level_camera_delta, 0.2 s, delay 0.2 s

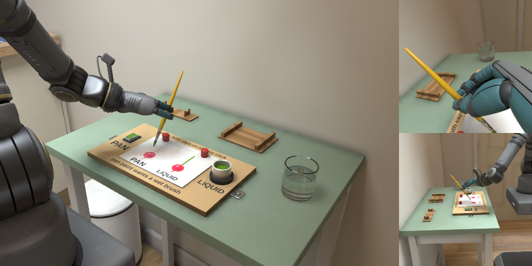R -76 341 743, 51 54 67, 80 0 -60, 4, tips 13 34 105, 17 50 106, 4 51 105. Base. Camera 1248, 0 47 88, 100 -1 0

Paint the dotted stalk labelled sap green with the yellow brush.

R499512499500500500496t501515494i500491497m500494498 B500500500
